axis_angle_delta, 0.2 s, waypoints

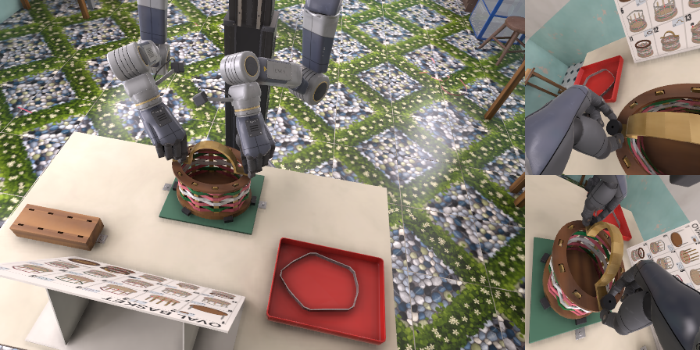R 416 -90 151, 1 0 -100, 62 79 1, 11, tips 15 28 124, 15 66 126, 7 43 73, -10 40 65, -21 39 59. L 419 93 150, 0 -1 -100, -85 -53 0, 10, tips 15 -30 124, 16 -66 125, 6 -44 72, -10 -40 64, -21 -39 58. Base. Camera 977 170 813, -63 -5 -77, -16 98 7

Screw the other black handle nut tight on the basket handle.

right position: -0.2 0.0 -0.1; rotation: 0.00 0.06 -1.00 10.0; gripper: 0.0; thumb: 0.0 1.3 -0.3; index: 0.2 -1.3 -0.4; middle: 0.0 0.1 -0.3; ring: 0.0 0.1 -0.3; little: 0.1 0.1 -0.3
left position: 0.0 0.0 0.0; rotation: 0.00 0.01 -1.00 10.0; gripper: 0.0; thumb: 0.2 -1.3 -0.4; index: 0.1 1.1 -0.3; middle: 0.0 0.0 -0.4; ring: 0.0 0.0 -0.4; little: 0.1 -0.1 -0.3
base: 0.0 0.0 0.0
